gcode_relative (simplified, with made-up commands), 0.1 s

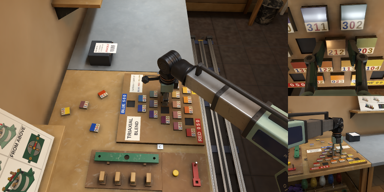R 517 -477 30, 0 0 -100, -1 -100 0, 45. Base. Camera 594 131 842, 2 -60 -80, -100 -3 0

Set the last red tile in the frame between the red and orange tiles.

G91 G1 X0.0 Y0.0 Z0.0 A0.0 B0.0 C0.0 S42.0
